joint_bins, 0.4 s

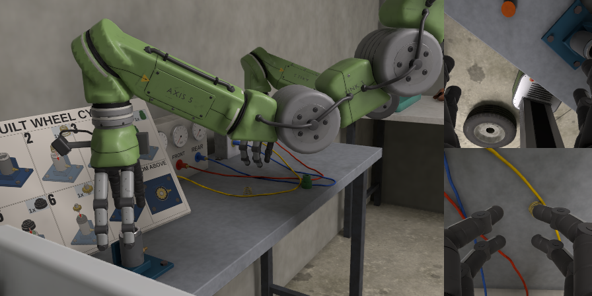R joints 2 -27 54 85 124 144 49, 416 -206 95, 3 1 -100, 30 95 1, 29, tips 18 -22 147, 18 23 147, -18 23 147, -18 -22 147. L joints 22 17 33 68 105 165 -171, 535 378 168, 0 0 -100, 28 -96 0, 126, tips 18 74 147, 18 -74 147, -18 -74 147, -18 74 147. Torso joints 811. Base. Camera 227 990 453, 22 -94 -26, -97 -22 -4

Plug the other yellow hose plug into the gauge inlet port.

130 115 123 140 131 122 128 59 128 128 128 128 128 128 128 128 128 128 128 128 128 128 128 128 128 128 128 255 128 128 128 128 128 128 128 128 128 128 128 128 128 128 128 128
